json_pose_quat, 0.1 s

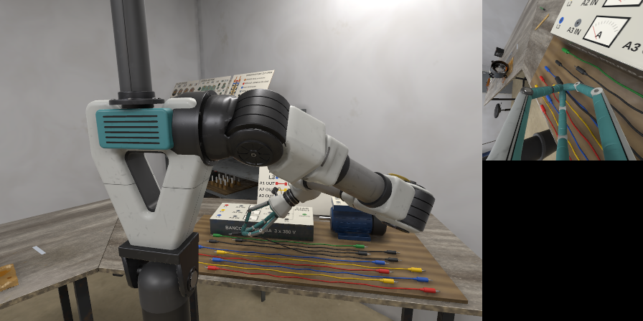R 483 -52 984, -5 78 -63, 4 -63 -78, 0, tips 0 -3 200, 5 3 201, -5 3 201. Base. Camera -462 -307 1461, 94 26 -21, 26 -97 -3
{"arm": {"position": [0.483, -0.052, 0.984], "rotation": [0.431, -0.902, -0.030, 0.012], "gripper": 0.000, "thumb": [0.000, -0.003, 0.200], "index": [0.005, 0.003, 0.201], "middle": [-0.005, 0.003, 0.201]}, "base": [0.000, 0.000, 0.000]}

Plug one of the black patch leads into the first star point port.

{"arm": {"position": [0.487, -0.055, 0.996], "rotation": [0.425, -0.904, -0.046, 0.009], "gripper": 0.033, "thumb": [0.000, 0.019, 0.191], "index": [-0.022, -0.013, 0.187], "middle": [0.022, -0.013, 0.187]}}
